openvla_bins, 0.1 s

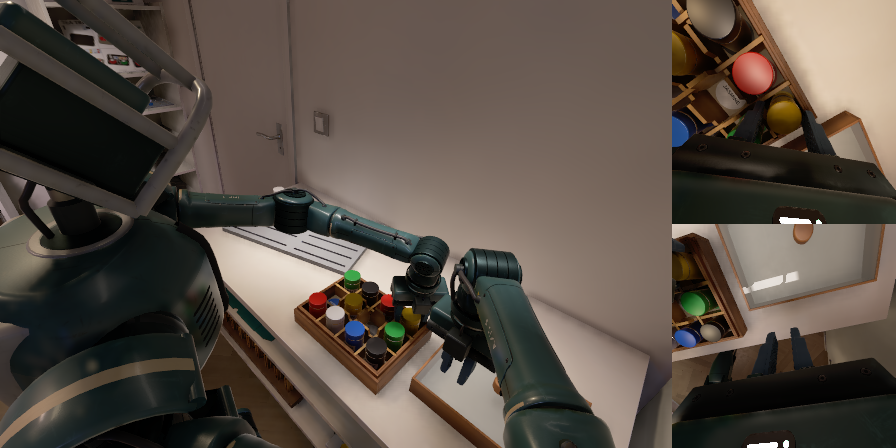R 197 241 543, -2 85 53, 70 39 -60, 20. L 174 213 763, -1 73 69, 100 2 0, 53. Base. Camera 1500, 2 -85 -53

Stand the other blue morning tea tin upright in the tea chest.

128 128 128 128 128 128 46 128 120 124 128 128 128 122 128 128 128
